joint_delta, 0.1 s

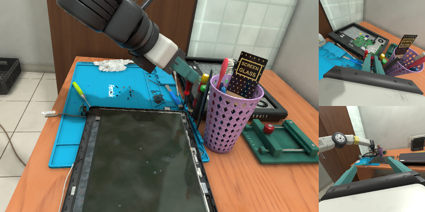R joints 18 40 1 123 87 77 13, 562 -24 256, 30 95 -7, 95 -30 1, 110. L joints 30 76 10 34 99 -44 -93, 804 683 118, 28 76 -58, 94 -35 -1, 11. Camera 1042 243 343, -48 69 -54, 77 62 12

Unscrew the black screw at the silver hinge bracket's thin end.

L508477499537493524508489
